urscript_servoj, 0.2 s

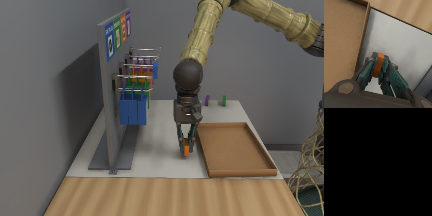R joints 119 21 39 80 -52 -60 -22, 883 -163 45, 0 0 -100, 84 -54 0, 13. Torso joints 555. Camera 1418 489 522, -52 -76 -38, -83 56 -1
servoj([2.0701, 0.3714, 0.6720, 1.3956, -0.9055, -1.0555, -0.3806])
rq_move(224)
set_torso([0.555])

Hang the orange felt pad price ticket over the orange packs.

servoj([2.1312, 0.4103, 0.6680, 1.4231, -0.8922, -1.0964, -0.3948])
rq_move(237)
set_torso([0.554])
